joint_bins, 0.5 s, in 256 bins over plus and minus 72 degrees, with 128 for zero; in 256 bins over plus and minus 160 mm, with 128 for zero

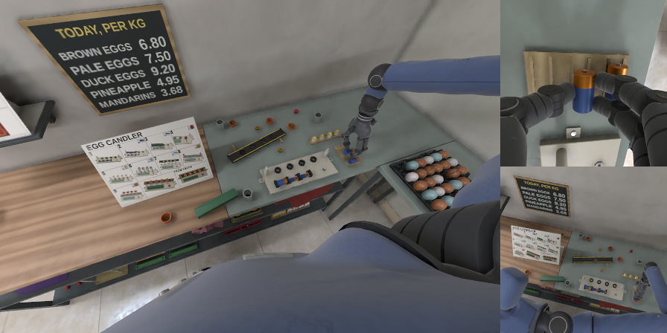R joints 100 73 -127 97 -72 3 -72, 575 -662 50, -17 -1 -99, -98 -8 17, 18, tips 0 -20 175, 15 20 178, -15 20 178. Torso joints 806. Base. Head -14 56. Camera 125 -28 789, 54 -13 -83, -25 -97 -1

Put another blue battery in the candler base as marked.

135 137 129 161 128 115 151 6 128 128 128 128 128 128 128 128 128 123 128 128 128 128 128
